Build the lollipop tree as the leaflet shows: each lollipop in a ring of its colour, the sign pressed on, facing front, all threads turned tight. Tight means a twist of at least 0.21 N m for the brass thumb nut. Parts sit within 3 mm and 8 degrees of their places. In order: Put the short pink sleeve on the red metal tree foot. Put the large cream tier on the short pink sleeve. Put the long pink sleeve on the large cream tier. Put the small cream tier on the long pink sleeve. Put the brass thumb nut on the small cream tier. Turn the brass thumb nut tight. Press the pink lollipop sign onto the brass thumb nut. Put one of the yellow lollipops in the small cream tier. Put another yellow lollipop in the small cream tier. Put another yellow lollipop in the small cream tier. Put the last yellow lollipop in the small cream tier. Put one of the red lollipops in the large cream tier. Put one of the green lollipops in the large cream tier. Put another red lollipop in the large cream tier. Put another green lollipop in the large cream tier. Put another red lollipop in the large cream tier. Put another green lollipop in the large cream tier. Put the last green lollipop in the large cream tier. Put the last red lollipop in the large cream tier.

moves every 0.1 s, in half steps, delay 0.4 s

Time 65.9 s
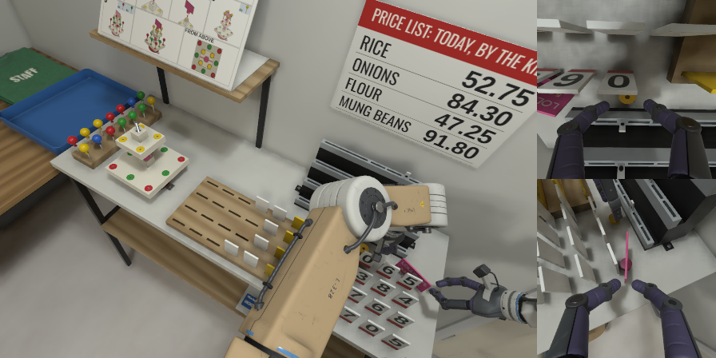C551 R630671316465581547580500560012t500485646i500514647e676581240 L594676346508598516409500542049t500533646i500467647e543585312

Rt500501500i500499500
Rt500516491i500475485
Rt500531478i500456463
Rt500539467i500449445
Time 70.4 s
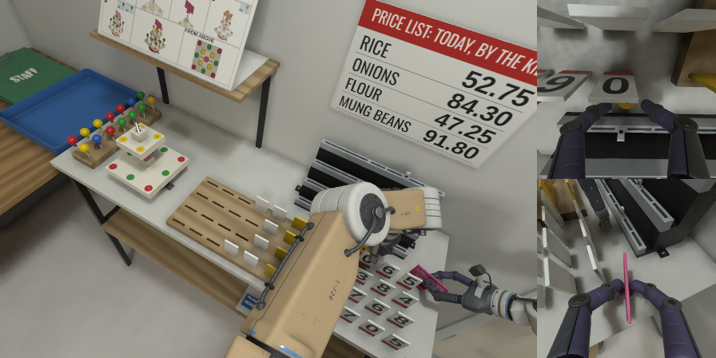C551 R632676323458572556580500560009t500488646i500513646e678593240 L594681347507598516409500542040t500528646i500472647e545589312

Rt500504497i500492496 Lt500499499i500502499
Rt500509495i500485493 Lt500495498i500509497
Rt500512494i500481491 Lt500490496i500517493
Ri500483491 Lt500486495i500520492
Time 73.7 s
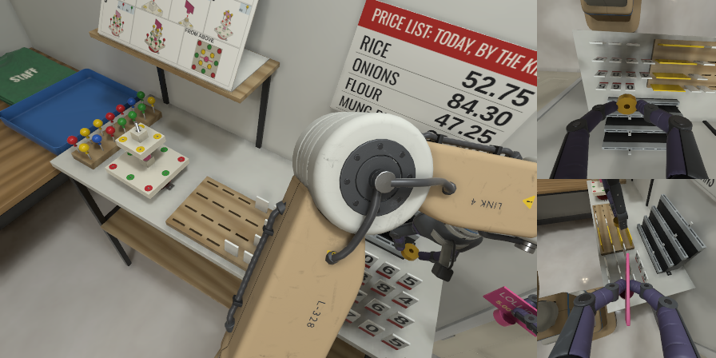C551 R621611287451572550571500570000t500493645i500508646e685551204 L586618315507599515409500541024t500521646i500481646e526542294

B500526499
B500533499
B501539499
B501545498
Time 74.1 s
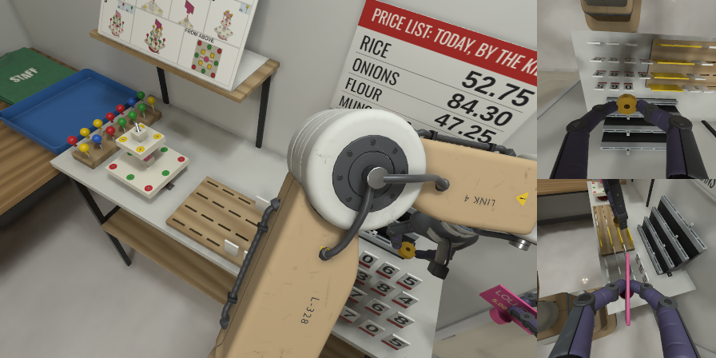C551 R619611288451572550571500570000t500493645i500508646e682551205 L583617316507599515409500541024t500521646i500481646e524542295

B501550498
B500556498
B500559499
B500565498
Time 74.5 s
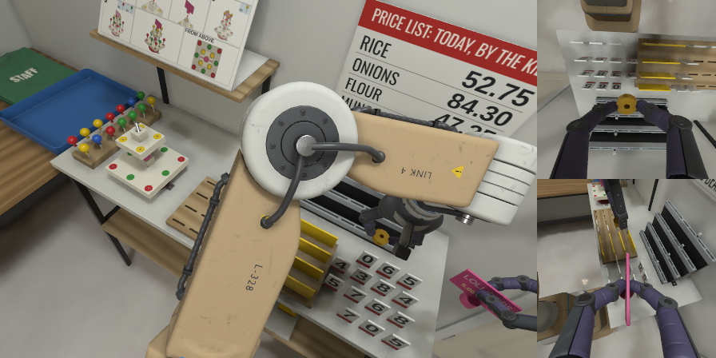C551 R606611295451572550572500570000t500493645i500508646e671550211 L571617323507599515409500541024t500521646i500481646e513542301

B501567498
B501571498
B501574498
B501574498
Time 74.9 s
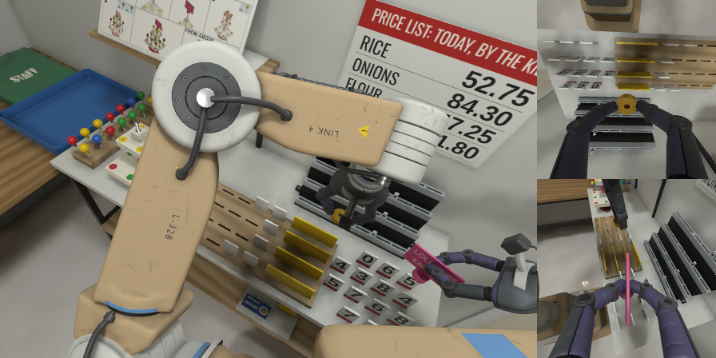C551 R586611306452572550572500570000t500493645i500508646e651551221 L551617334507599515409500542024t500521646i500481646e494542312

B501576497
B501576497
B500576498
B500578498
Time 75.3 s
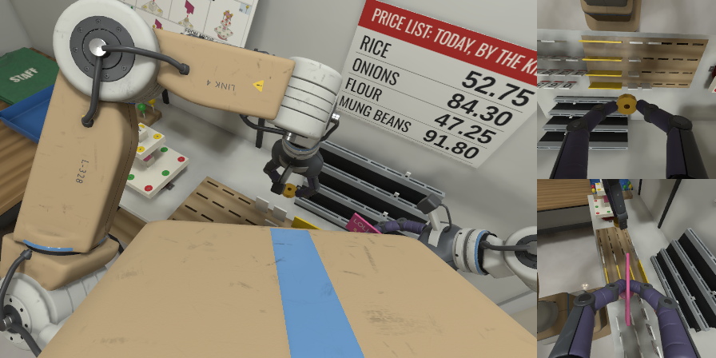C551 R561611320452572550572500569000t500493645i500508646e626551234 L526618348507599515409500542024t500521646i500481646e469542326

B501576498
B501575497
B501570498
B500568498
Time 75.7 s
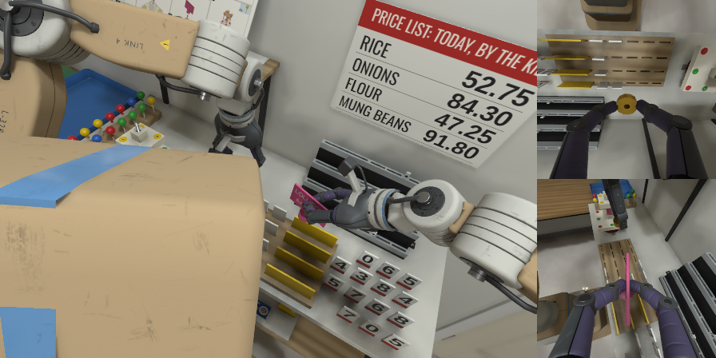C551 R534611335452572551573500569000t500493645i500508646e599551248 L499618363507599515410500543024t500521646i500481646e443542342

B500565498
B501562498
B501557498
B501551498
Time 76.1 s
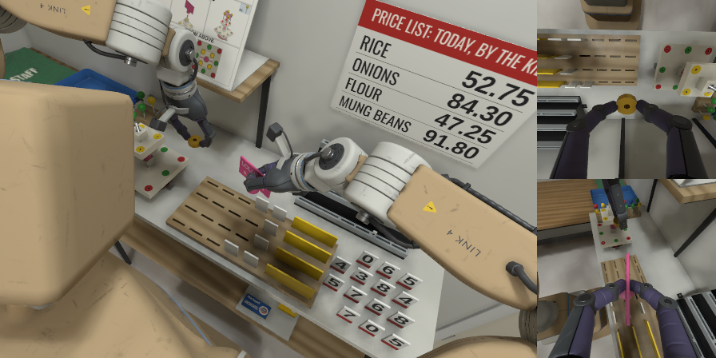C551 R508611350453572551573500568000t500493645i500508646e572551263 L474618379507599515410500544024t500521646i500481646e417542358

B500546498
B500540499
B500535499
B500528499
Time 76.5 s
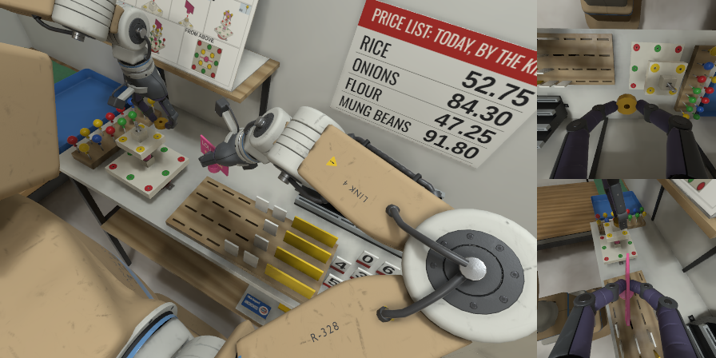C551 R487611362453572551574500568000t500493645i500508646e550551275 L453618391508599515410500544024t500521646i500481646e395542371

B500521499
B500515500
B500507500
hold
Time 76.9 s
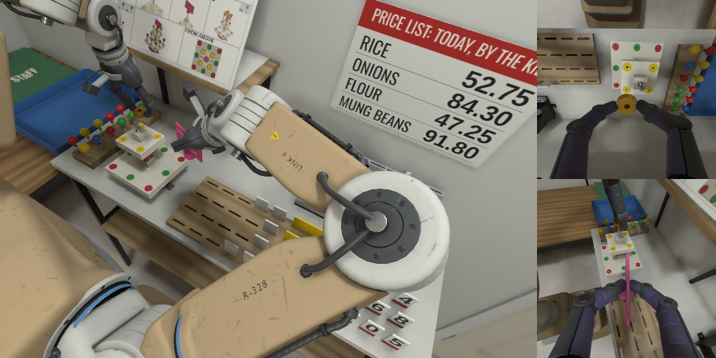C551 R473611370453572552574500567000t500493645i500508646e535551283 L439618399508599515410500545024t500521646i500481646e380542380

hold
hold
hold
hold
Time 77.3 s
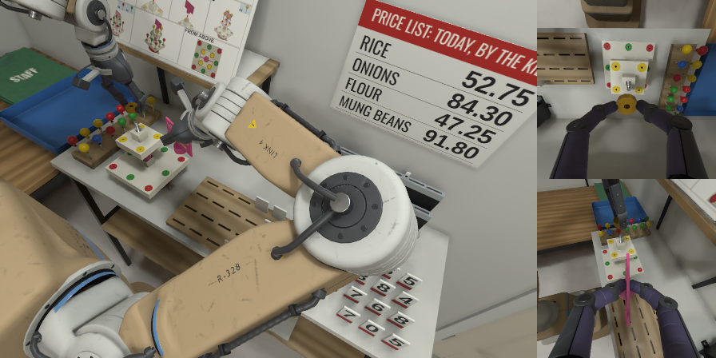C551 R469611372453572552574500567000t500493645i500508646e530551286 L435618401508599515410500545024t500521646i500481646e375542383

L492514503
L491528505500498500500
L489532506500496500500
L491526505501496498500
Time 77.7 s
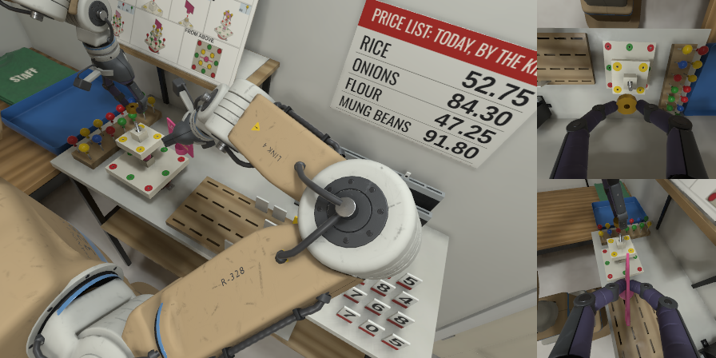C551 R470611372453572552574500567000t500493645i500508646e530551286 L435618401507599515411500545024t500521646i500481646e375542383

L493518501
L494512499
hold
hold
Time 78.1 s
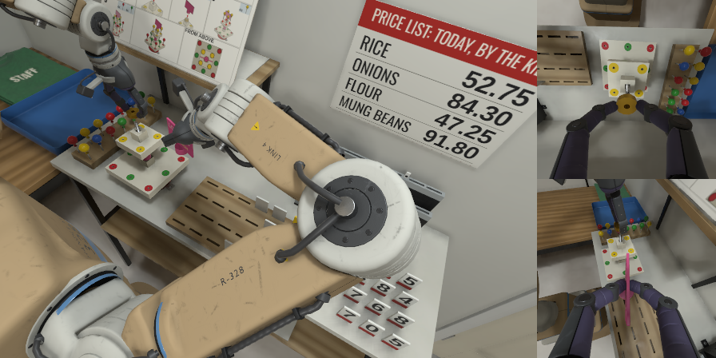C551 R470611372453572552574500567000t500493645i500508646e530551286 L434623402507599515410500543024t500521646i500481646e375544386

L498498499
hold
hold
hold
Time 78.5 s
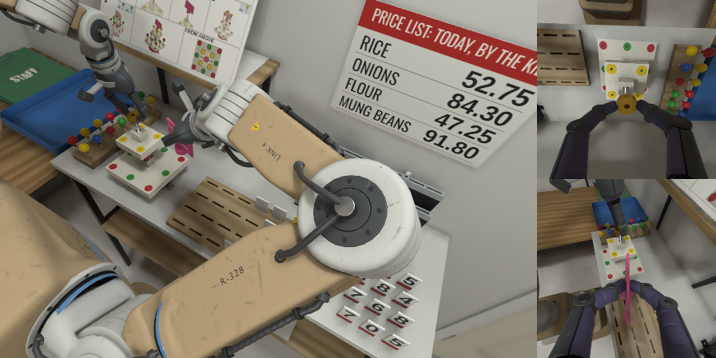C551 R470611372453572552574500567000t500493645i500508646e530551286 L434626403508598515410500543024t500521646i500481646e374545388

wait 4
L499502497499500502500
L500506496
L499506497
L497504496
L496502498
L496504498
L496506498
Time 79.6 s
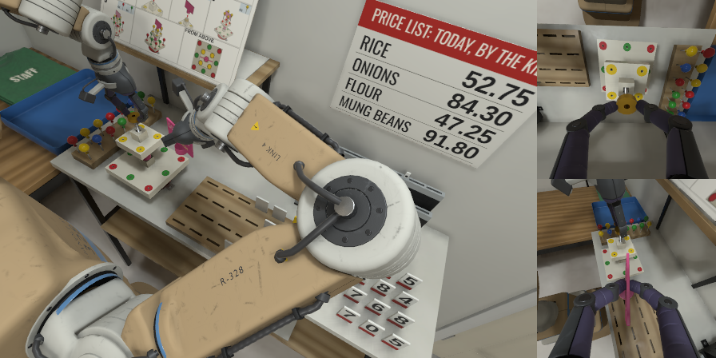C551 R469611372453572552574500567000t500493645i500508646e530551286 L434626403507599515410500543024t500521646i500481646e375546388

L498506499
L498508499
L496510498
L497510496
